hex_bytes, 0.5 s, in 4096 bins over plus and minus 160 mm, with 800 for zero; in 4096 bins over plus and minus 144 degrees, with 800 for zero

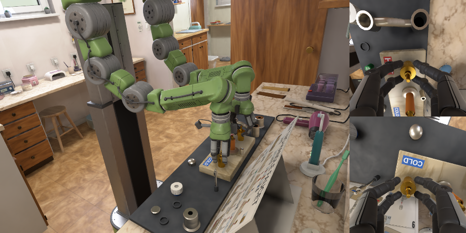R 118 509 690, 0 100 0, 33 0 94, 28, tips 19 -22 146, 18 22 146, -18 22 146, -18 -22 147. L 231 510 858, 0 100 0, 78 0 -63, 20, tips 19 19 146, 18 -17 144, -18 -16 144, -18 17 145. Base. Camera 593, -4 43 90, 99 10 0

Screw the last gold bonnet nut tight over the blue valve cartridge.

7FD8068087FE8024AEC6680080080080080080080080080080080080080180480B7FE804490D7D80080080080080080080081C7EC800800800800800800
